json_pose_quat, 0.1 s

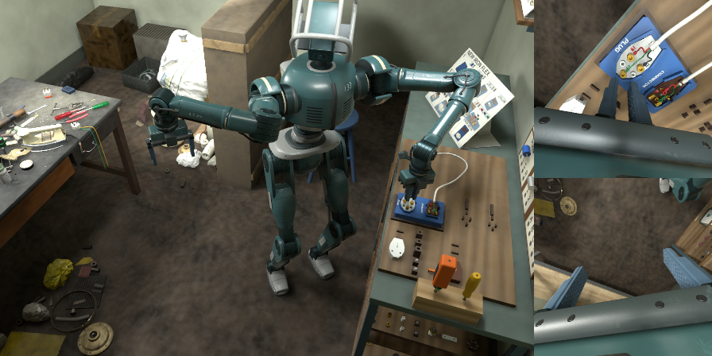R 164 -571 345, 0 0 -100, 0 100 0, 110. L 415 200 121, 1 0 -100, 13 99 0, 15. Base. Camera 1252 -659 1253, -68 25 -69, 35 94 0
{"right": {"position": [0.164, -0.571, 0.345], "rotation": [0.000, 0.000, -1.000, 0.000], "gripper": 0.110}, "left": {"position": [0.415, 0.200, 0.121], "rotation": [0.007, 0.063, 0.998, -0.002], "gripper": 0.015}, "base": [0.000, 0.000, 0.000]}

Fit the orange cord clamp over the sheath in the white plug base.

{"left": {"position": [0.415, 0.200, 0.120], "rotation": [0.006, 0.063, 0.998, -0.003]}, "base": [0.000, -0.001, 0.000]}
